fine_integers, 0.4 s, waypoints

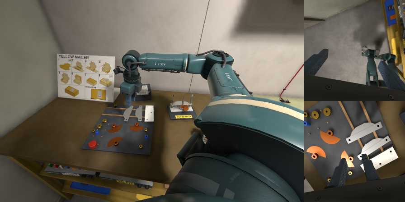R 475 -343 145, 13 5 -99, 37 -93 1, 33. L 402 421 358, 0 0 -100, 0 -100 0, 110. Base. Head -48 37. Camera 87 -65 499, 53 -59 -60, -74 -67 0
47543,-34277,14496,-30576,-5909,-2149,3300,40222,42056,35811,-31415,-2,13,11000,0,0,0,-8383,6447

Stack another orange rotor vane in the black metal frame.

51042,-25952,10322,-30868,-3066,-3145,3300,40238,42051,35864,-31416,3,6,11000,5,7,5,-8379,6447
